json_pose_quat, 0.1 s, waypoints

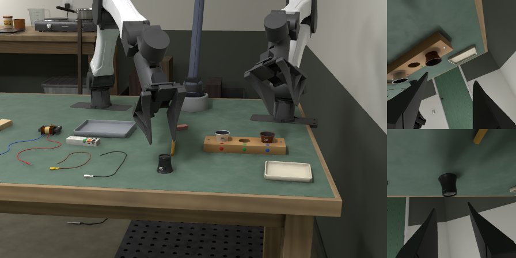R 505 57 71, 57 43 -70, -61 79 -2, 52. L 291 309 104, 77 0 -64, 39 79 47, 75. Camera 1456 371 417, -92 -23 -31, -25 97 0
{"right": {"position": [0.505, 0.057, 0.071], "rotation": [0.370, -0.301, 0.871, 0.119], "gripper": 0.052}, "left": {"position": [0.291, 0.309, 0.104], "rotation": [0.399, 0.294, 0.857, 0.140], "gripper": 0.075}}

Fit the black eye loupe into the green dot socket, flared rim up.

{"right": {"position": [0.513, 0.064, 0.053], "rotation": [0.368, -0.308, 0.869, 0.120]}}
